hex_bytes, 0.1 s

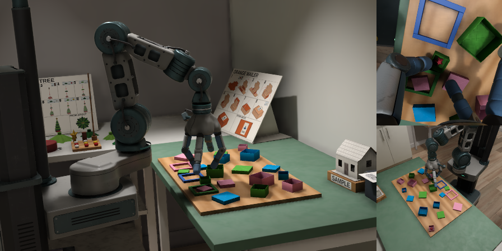R 24 455 1547, 0 100 0, 98 0 -21, 36, tips 0 -28 160, 122 0 140, 0 27 160, -122 0 140. Base. Camera 535, -1 21 98, 100 6 0

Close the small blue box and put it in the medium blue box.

8008008008008008002498007057D778E80082F8008CC7CD87280082F800800800
